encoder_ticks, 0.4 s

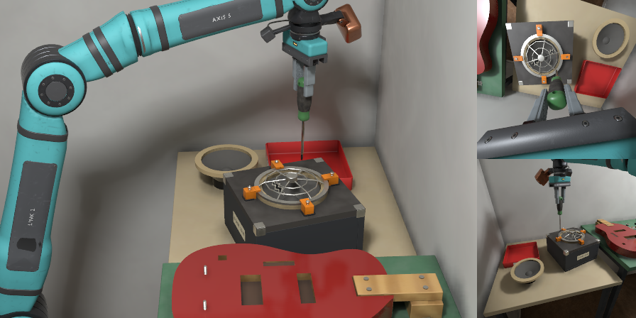R joints 19 10 70 0 99 -11, 709 -227 1123, 0 1 -100, 14 99 1, 31. Base. Camera -357 -1456 1814, 52 72 -47, 81 -59 -2
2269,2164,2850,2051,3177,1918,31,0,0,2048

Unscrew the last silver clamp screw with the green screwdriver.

2245,2136,2884,2049,3169,2620,0,0,0,2048
